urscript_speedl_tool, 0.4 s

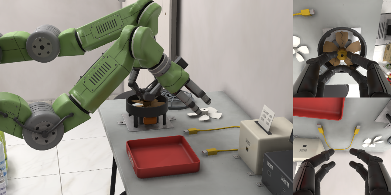R 136 487 1226, 64 73 25, -36 0 93, 36, tips 18 -26 147, 18 26 146, -18 26 146, -18 -26 147. L -3 527 1391, 0 100 0, -99 0 -17, 17, tips 18 16 145, 18 -17 145, -18 -5 141, -18 5 141. Base. Camera 609, 0 36 93, 100 0 0

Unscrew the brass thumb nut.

speedl(in_tool([0.000, 0.000, 0.000, 0.00, 0.00, 0.00]), a=5) # right
rq_move(181) # right
set_thumb([0.000, 0.000, 0.000]) # right
set_index([0.000, 0.000, 0.000]) # right
set_middle([0.000, 0.000, 0.000]) # right
set_ring([0.000, 0.000, 0.000]) # right
speedl(in_tool([0.001, 0.011, 0.000, 0.00, -0.01, -0.62]), a=5) # left
rq_move(251) # left
set_thumb([0.000, 0.000, 0.000]) # left
set_index([0.000, 0.000, 0.000]) # left
set_middle([0.000, 0.000, 0.000]) # left
set_ring([0.000, 0.000, 0.000]) # left
set_base([0.000, 0.000, 0.000])
